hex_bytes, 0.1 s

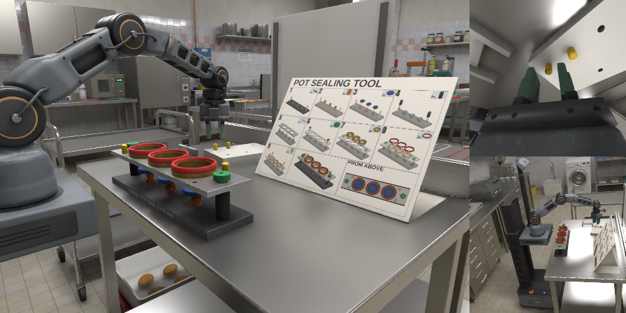R -68 191 1069, -1 100 0, 100 0 -2, 32. Base. Camera 273, 0 24 97, 100 1 0

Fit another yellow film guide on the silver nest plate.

7FE7FC83C800800800A7B800800800
